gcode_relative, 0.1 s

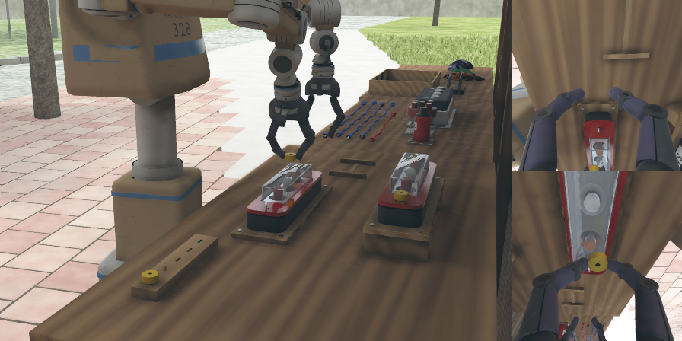R 346 -17 122, 3 27 -96, -99 11 0, 22, tips 0 -18 146, 0 20 146. L 394 202 129, 0 -1 -100, 99 -15 0, 34, tips 0 26 146, 0 -25 147. Base. Camera 546 -1359 476, -20 94 -28, 98 21 0

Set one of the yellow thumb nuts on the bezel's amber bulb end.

T1 G91 G1 X6.6 Y20.1 Z-0.3 A0.4 B0.1 C-1.0 S6.6
T2 G91 G1 X0.0 Y0.0 Z0.0 A0.0 B0.0 C0.0 S34.5
